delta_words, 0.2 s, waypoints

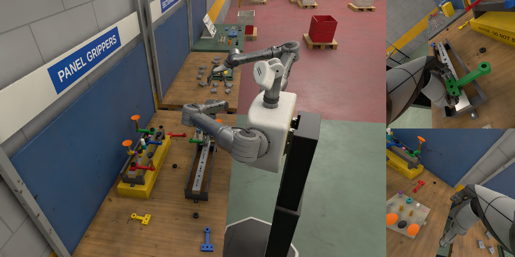R 134 801 1638, 0 100 0, -97 0 23, 104, tips 9 -10 133, 25 112 135, 7 113 135, -11 113 131. L 34 1020 1274, -5 100 1, 17 0 98, 50, tips 13 -18 134, 25 -83 136, 7 -84 135, -11 -47 60. Base. Camera 1134, -3 58 81, 100 5 0

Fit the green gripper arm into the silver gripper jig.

R right 0 tipaway 0t500500500i500500500r500500500 L down 6 near 1 tipaway 0 close 15t505464490i499519497m499519495r500500500 B500500500
